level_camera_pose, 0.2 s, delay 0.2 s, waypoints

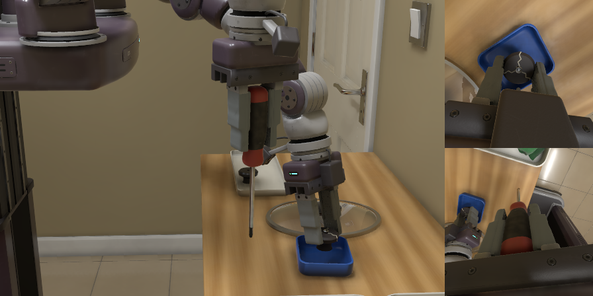R 39 215 710, -1 100 0, -88 0 -48, 30. L 162 420 868, 17 97 -18, -71 -1 -70, 41. Base. Camera 476, 0 31 95, 100 0 0
R510554428499600500412500452030 L541605467517597482429499430041 B500500500

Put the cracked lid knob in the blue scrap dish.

R510554428499600500412500452000 L540612467518597481429500430031
